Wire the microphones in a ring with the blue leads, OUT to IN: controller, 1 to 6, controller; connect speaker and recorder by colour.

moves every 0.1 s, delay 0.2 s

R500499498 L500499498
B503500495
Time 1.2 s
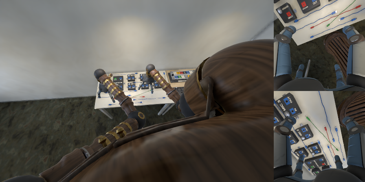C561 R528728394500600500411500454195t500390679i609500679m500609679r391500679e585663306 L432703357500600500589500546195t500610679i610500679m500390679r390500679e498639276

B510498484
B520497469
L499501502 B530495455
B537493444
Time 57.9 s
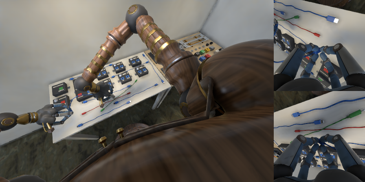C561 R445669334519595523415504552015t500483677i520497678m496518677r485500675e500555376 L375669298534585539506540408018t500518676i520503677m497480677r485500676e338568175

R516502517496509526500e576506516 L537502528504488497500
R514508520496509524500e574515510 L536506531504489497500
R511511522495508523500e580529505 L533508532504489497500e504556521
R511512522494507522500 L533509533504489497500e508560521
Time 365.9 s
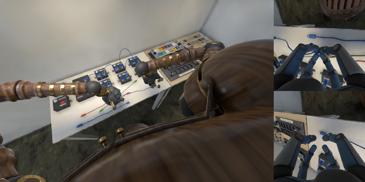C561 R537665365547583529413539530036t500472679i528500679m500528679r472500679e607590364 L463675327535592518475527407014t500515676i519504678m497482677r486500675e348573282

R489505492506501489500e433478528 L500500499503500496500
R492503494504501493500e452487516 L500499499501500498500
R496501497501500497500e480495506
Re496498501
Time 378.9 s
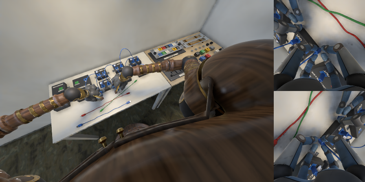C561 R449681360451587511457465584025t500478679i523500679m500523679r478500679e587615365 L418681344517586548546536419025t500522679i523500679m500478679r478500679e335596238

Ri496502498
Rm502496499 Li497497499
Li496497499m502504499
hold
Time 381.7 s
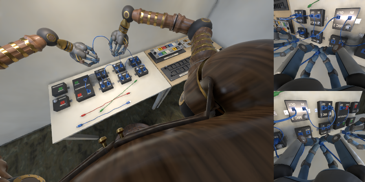C561 R453631410454587483416464540014t500485677i520497678m497519678r487500676e582570380 L417631392545583533487542410016t500515676i519503678m498480678r486500676e342561272

R496550506e488528499 L495550506e507532508
R498547503e490527498 L498547503e507529506
R500539502e491523498 L499539501e507525505
R500530500t500501499i494503497m503494497r501500499e492518498 L499530500e506520504
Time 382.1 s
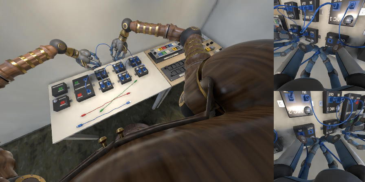C561 R450651416454587484416464540014t500485677i520497678m497519678r487500676e576580380 L414651397545583533488542410016t500515676i519503678m498480678r486500676e346573277

R500521499 L499521500e505514503
R500514499r501500500 L500514499
R500508499 L500508498
hold
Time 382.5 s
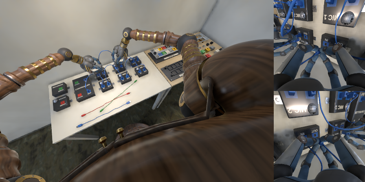C561 R449664417454587484416463540013t500486676i520497678m497519678r487500675e574588379 L413663398544583534488543410016t500515676i519503678m498480678r486500676e347581278

hold
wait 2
R500499498
hold
hold
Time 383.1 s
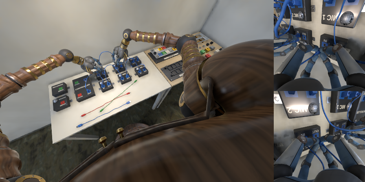C561 R449665417454587484416463540013t500486676i520497678m497519678r487500676e574589379 L413665398544583534488543410016t500515676i519503678m498480678r486500676e348582278

R499502498500498500500 L501503499499501499500
R498505498501496500500 L501506499498502499500
R497509498502495501500 L500510500497504499500
R498510498502495501500 L500511500496504498500
R499508498501496500500 L501509499497503498500
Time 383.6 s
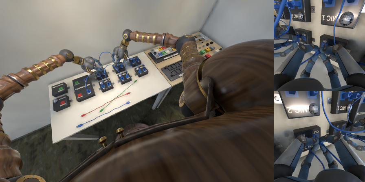C561 R449666416455588483415463538013t500486676i520497678m497519678r487500676e573590379 L414666398545583532487541410016t500515676i519503678m498480678r486500676e349584279

R499504499 L501505499
R499502498501500498500 L501502499499500502500
R500502498502500496500 L501502499498500505500
R500501499503500495500 L501500500496500508500e510482520
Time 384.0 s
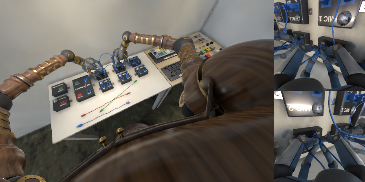C561 R448670416455588482413462532013t500486676i520497678m497519678r487500676e571592379 L414671398549583526483538409016t500515676i519503678m498480678r486500676e351588281

R499500499502500495500m503494497 L501499500494500510500
R500499499501500497500 L501499499496500508500
L501500499498500504500
hold
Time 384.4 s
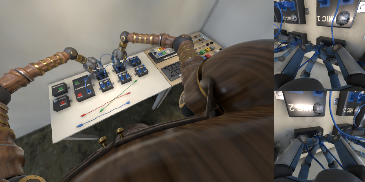C561 R448671416461591485411467531013t500486676i520497678m497519678r487500676e568589380 L414671398539589521480531407016t500515676i519503678m497480678r487500675e354581288

hold
hold
hold
hold
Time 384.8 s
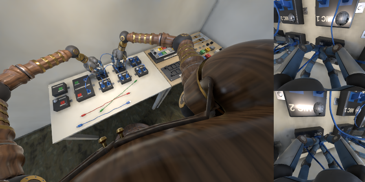C561 R448671416462591485411468531013t500486676i520497678m497519678r487500676e568589380 L414671398536591519479528406016t500515676i519503678m497480677r487500675e355579289

hold
hold
hold
hold
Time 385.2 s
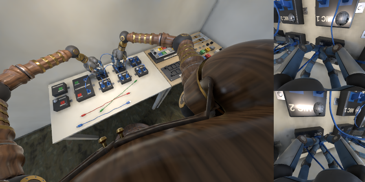C561 R448671416462591485411468531013t500486676i520497678m497519678r487500676e568589380 L414671398536591519479528406016t500515676i519503678m497480677r487500675e355579289

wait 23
R500501499t500502499i491503496m503491496r504500498e494498502 L500500499t500498499i491497496m503509496r503500498
R499501498t500509495i480503489m503480489r514500491e493498502 L500501499t500490495i481497489m503519489r514500492
R499502498500500499500t500517489i469503480m503469479r525500482e492502501 L500502499t500483489i470497480m503530480r524500483
R499503498t500517489i468504478m503468478r526500481e494504500 L501503499t500483489i469496479m503531479r525500482
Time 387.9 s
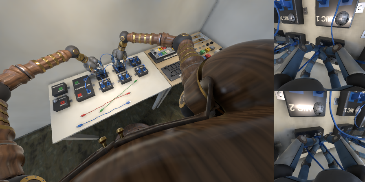C561 R448671416462591485411467531013t500486676i520497678m497519678r487500676e568588381 L414671398536591519479528406016t500515676i519503678m497480677r487500675e355579289

R499504498e494505500 L502504499r525500482
R499505498e494504500 L502504499
R499507498 L502506499
R499507497 L503507499
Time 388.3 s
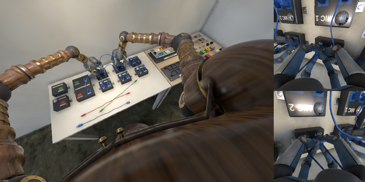C561 R448672416462592485410468531006t500490674i517495676m496515676r489500674e567588381 L414672399536591519479528406008t500511674i516505676m497483676r489500674e355579289

R499506497 L503506499
R498508497 L503507499
R498509497 L503509499
R498510497 L503509499
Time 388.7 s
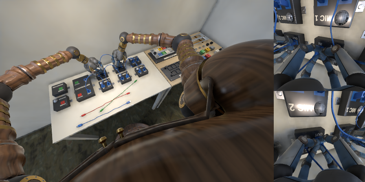C561 R448673417462592486410468531005t500490674i517495676m496515676r490501674e567589381 L414673399536591520479528406007t500510673i516505676m497483676r489500674e355580290

R498510497 L503509499
R498510496 L503510499
hold
Ri471506480
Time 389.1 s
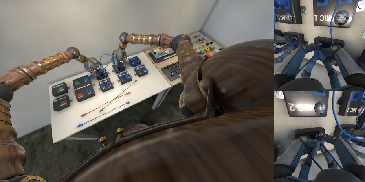C561 R448674417462591486411468531005t500491673i516494676m496515676r490501674e566590381 L413674399536591520479529407006t500509673i516505676m496483676r490499674e355581290

hold
hold
R498504496 L503504499
R498502496 L503503499
R498501496 L503501499
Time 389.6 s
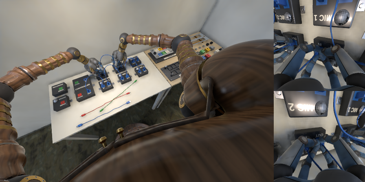C561 R448674417462592486411468531005t500491673i516494676m496515676r490501674e566590381 L413675399536591520479529406006t500509673i516505676m496484676r490499673e355582290

R498499497i471504480m504471479 L503500498t500488492i471496480m504528481
R499500497t500507495i479504487m504479486r516499489 L502501498t500494496i479496487m504520488r515501490
R500501497t500494501i496504497m504496496r499499499 L502502498t500506502i496496497m504504497r499501499
Rt500485505i509504503m504508502r486499504 L501502498t500515505i508496502m504492502r487501504
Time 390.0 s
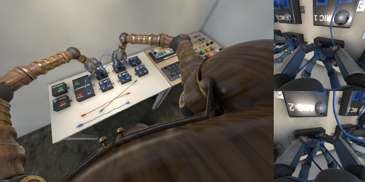C561 R448674416463592485410469531005t500491674i515493675m495515676r490501674e567589380 L414674398536591519479528406006t500509673i516506676m496484676r489499674e356581289

Rt500485506i511504504m504510503r485499505 Lt500515505i510496503m504490503r485501505
R500501498t500490504i512505504m505510503 L501502498500500500500i510495504m505490504
Rt500493502i506505502m505508502 Li508494503
Rt500492503i501503500m502502501 Lt500507504i502497501m500499501r495500503
